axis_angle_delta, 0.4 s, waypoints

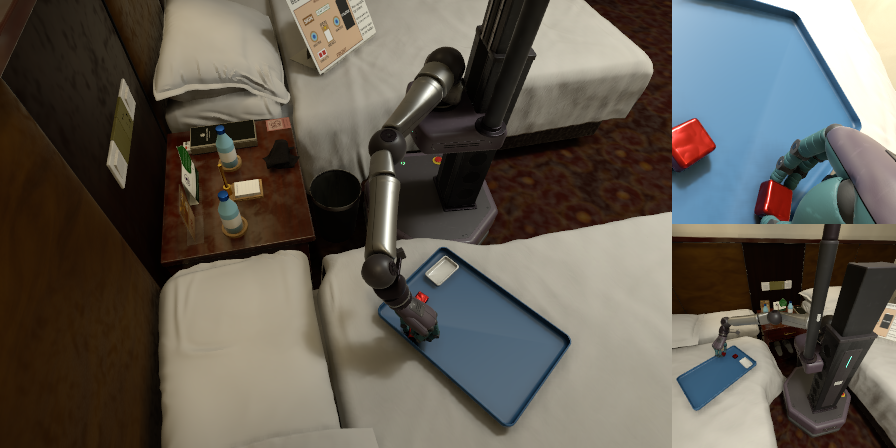R 248 681 550, 5 14 -99, -90 43 1, 29, tips 15 23 124, 24 65 125, 6 68 125, -9 40 60, -21 40 55. Base. Camera 476 1063 1546, -5 -59 -80, -100 10 -1

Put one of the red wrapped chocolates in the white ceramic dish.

position: -1.6 -1.9 2.7; gripper: 1.4; thumb: 0.0 0.6 -0.1; index: -0.1 -0.4 -0.1; middle: 0.0 -0.3 -0.1; ring: 0.0 0.0 -0.1; little: 0.0 0.1 -0.2
base: -0.1 0.0 0.0
